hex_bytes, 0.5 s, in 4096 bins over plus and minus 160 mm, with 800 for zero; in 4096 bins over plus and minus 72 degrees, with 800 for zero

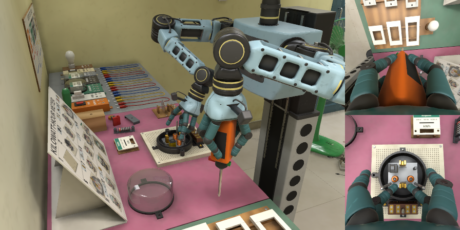R 14 537 948, -45 87 -17, -35 0 94, 112, tips 18 -72 129, 19 57 134, -19 18 131, -19 -18 131. L 106 354 544, 0 100 0, -97 0 -26, 19, tips 19 17 130, 19 -18 130, -19 -17 130, -19 17 130. Base. Camera 612, -1 45 89, 100 1 0

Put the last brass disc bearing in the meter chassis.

8CC7F85D9800800800000800800800800800800800800800800800800800800800800800800F57800800800800800800800800800800800800800800800
